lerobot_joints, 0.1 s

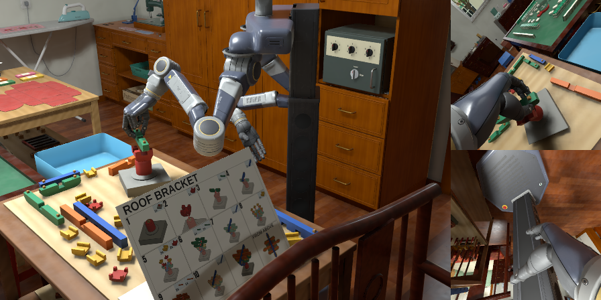R joints -3 -34 9 112 39 -115 77, 85 -82 763, -42 90 -13, -31 -27 -91, 96, tips 15 -12 123, 21 106 124, 4 106 125, -13 107 122, -28 104 102. L joints 72 64 -72 124 40 -105 62, 423 317 982, 0 0 -100, -86 -52 0, 14, tips 15 -32 124, 24 -61 125, 6 -62 125, -10 -42 56, -22 -42 51. Torso joints 558. Base. Camera -141 1844 1606, 16 -90 -40, -99 -16 -3
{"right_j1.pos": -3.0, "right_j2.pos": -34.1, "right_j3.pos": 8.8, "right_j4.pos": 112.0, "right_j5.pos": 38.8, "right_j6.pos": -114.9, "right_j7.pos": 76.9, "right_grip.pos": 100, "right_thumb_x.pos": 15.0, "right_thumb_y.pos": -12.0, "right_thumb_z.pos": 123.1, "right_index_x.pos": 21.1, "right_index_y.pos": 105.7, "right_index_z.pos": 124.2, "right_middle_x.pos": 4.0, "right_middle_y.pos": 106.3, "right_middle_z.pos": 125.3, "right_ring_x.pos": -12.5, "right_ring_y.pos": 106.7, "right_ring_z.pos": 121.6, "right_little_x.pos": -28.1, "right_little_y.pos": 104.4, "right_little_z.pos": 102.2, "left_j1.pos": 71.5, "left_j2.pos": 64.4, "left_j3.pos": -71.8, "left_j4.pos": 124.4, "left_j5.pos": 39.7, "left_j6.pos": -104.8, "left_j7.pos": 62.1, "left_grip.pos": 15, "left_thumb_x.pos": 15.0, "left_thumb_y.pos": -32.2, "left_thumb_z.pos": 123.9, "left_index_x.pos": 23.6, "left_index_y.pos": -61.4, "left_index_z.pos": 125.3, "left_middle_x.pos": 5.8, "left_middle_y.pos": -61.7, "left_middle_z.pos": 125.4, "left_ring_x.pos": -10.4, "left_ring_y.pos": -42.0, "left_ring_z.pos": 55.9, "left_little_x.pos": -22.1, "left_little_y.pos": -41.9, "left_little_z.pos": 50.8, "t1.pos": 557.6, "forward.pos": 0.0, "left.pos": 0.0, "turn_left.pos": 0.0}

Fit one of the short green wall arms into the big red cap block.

{"right_j1.pos": -3.0, "right_j2.pos": -34.1, "right_j3.pos": 8.8, "right_j4.pos": 112.0, "right_j5.pos": 38.8, "right_j6.pos": -114.9, "right_j7.pos": 76.9, "right_grip.pos": 100, "right_thumb_x.pos": 14.9, "right_thumb_y.pos": -12.0, "right_thumb_z.pos": 123.1, "right_index_x.pos": 21.1, "right_index_y.pos": 105.6, "right_index_z.pos": 124.3, "right_middle_x.pos": 3.9, "right_middle_y.pos": 106.3, "right_middle_z.pos": 125.3, "right_ring_x.pos": -12.6, "right_ring_y.pos": 106.7, "right_ring_z.pos": 121.6, "right_little_x.pos": -28.2, "right_little_y.pos": 104.3, "right_little_z.pos": 102.2, "left_j1.pos": 71.5, "left_j2.pos": 64.2, "left_j3.pos": -72.8, "left_j4.pos": 124.6, "left_j5.pos": 38.5, "left_j6.pos": -104.7, "left_j7.pos": 62.4, "left_grip.pos": 0, "left_thumb_x.pos": 18.1, "left_thumb_y.pos": -56.4, "left_thumb_z.pos": 114.6, "left_index_x.pos": 21.8, "left_index_y.pos": -49.5, "left_index_z.pos": 121.3, "left_middle_x.pos": 5.1, "left_middle_y.pos": -49.9, "left_middle_z.pos": 119.4, "left_ring_x.pos": -10.6, "left_ring_y.pos": -42.3, "left_ring_z.pos": 55.8, "left_little_x.pos": -21.7, "left_little_y.pos": -41.9, "left_little_z.pos": 50.6, "t1.pos": 557.6, "forward.pos": -0.1, "left.pos": 0.0, "turn_left.pos": 0.0}
